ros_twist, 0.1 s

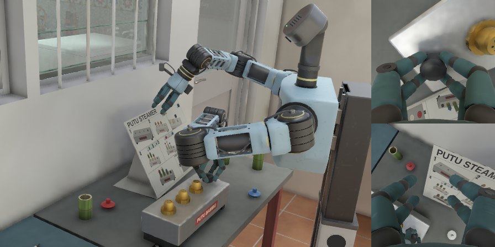R 534 -78 346, 55 13 -82, 22 -98 0, 46, tips 19 -31 131, 19 31 131, -19 31 131, -19 -31 131. L 332 -34 122, 0 0 -100, 75 67 0, 18, tips 19 17 130, 19 -17 131, -19 -17 130, -19 17 131. Base. Camera 120 1395 826, 20 -92 -33, -97 -23 7

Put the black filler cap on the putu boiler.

right_twist: {linear: {x: 0.000, y: 0.000, z: 0.000}, angular: {x: 0.00, y: 0.00, z: 0.00}}
right_gripper: {position: 0.046}
right_thumb: {thumb_x: 0.000, thumb_y: 0.000, thumb_z: 0.000}
right_index: {index_x: 0.000, index_y: 0.000, index_z: 0.000}
right_middle: {middle_x: 0.000, middle_y: 0.000, middle_z: 0.000}
right_ring: {ring_x: 0.000, ring_y: 0.000, ring_z: 0.000}
left_twist: {linear: {x: 0.000, y: 0.000, z: -0.003}, angular: {x: 0.00, y: 0.01, z: -2.09}}
left_gripper: {position: 0.003}
left_thumb: {thumb_x: 0.000, thumb_y: 0.000, thumb_z: 0.000}
left_index: {index_x: 0.000, index_y: 0.000, index_z: 0.000}
left_middle: {middle_x: 0.000, middle_y: 0.000, middle_z: 0.000}
left_ring: {ring_x: 0.000, ring_y: 0.000, ring_z: 0.000}
cmd_vel: {linear: {x: 0.000, y: 0.000}, angular: {z: 0.00}}
